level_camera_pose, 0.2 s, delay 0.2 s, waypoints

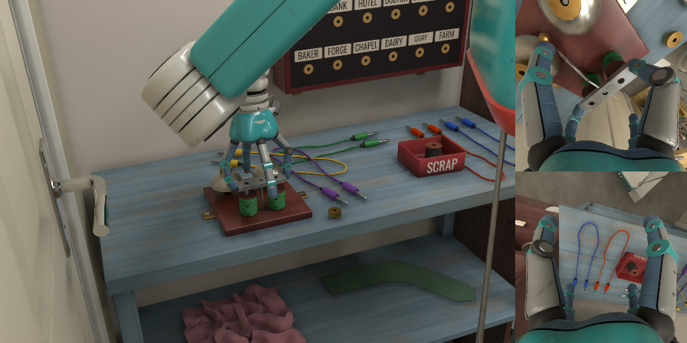R 511 343 961, 0 100 0, -98 0 22, 126, tips 0 -73 123, 72 0 123, 0 72 123, -72 0 123. L -22 445 845, 4 99 -12, 95 0 31, 83, tips 0 51 123, 76 0 121, 0 -45 123, -75 0 122. Base. Camera 1324, -2 45 89, 100 5 0
R628586490500600500402500522126t500500500i500500500m500500500r500500500 L494611461504599488595500531083t500500500i500500500m500500500r500500500 B500500500

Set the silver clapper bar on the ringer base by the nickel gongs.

L494612461504599488595500531068t500473495m500537489 B499500500
